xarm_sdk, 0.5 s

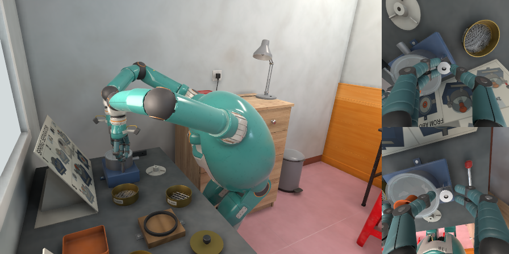R 512 -94 907, 0 0 -100, -4 -100 0, 36, tips 0 -27 145, 12 26 147, -12 26 147. L 489 57 907, 0 0 -100, 41 91 0, 15, tips 0 16 144, 12 -17 146, -12 -16 146. Base. Camera 500 985 1348, -30 -90 -33, -95 31 2
right.set_servo_cartesian([512.1, -93.6, 906.8, -179.9, 0.1, -2.0])
right.set_gripper_position(246)
right.move_thumb(0.0, -27.5, 145.2)
right.move_index(11.5, 26.1, 146.6)
right.move_middle(-11.5, 26.1, 146.6)
left.set_servo_cartesian([488.5, 57.4, 907.0, -180.0, -0.2, 155.9])
left.set_gripper_position(104)
left.move_thumb(0.0, 16.3, 144.0)
left.move_index(11.5, -16.7, 145.9)
left.move_middle(-11.5, -15.9, 145.5)
base.move(0.0, 0.0, 0.0)

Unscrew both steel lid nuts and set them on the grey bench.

right.set_servo_cartesian([511.1, -93.7, 907.1, -179.9, 0.1, -2.0])
right.set_gripper_position(142)
right.move_thumb(0.0, -18.0, 145.2)
right.move_index(11.5, 16.1, 146.6)
right.move_middle(-11.5, 16.1, 146.6)
left.set_servo_cartesian([487.3, 57.0, 908.9, -180.0, -0.2, 167.3])
left.set_gripper_position(10)
left.move_thumb(0.0, 5.8, 139.0)
left.move_index(11.5, -7.7, 142.4)
left.move_middle(-11.5, -7.4, 142.0)
base.move(0.1, 0.0, 0.0)
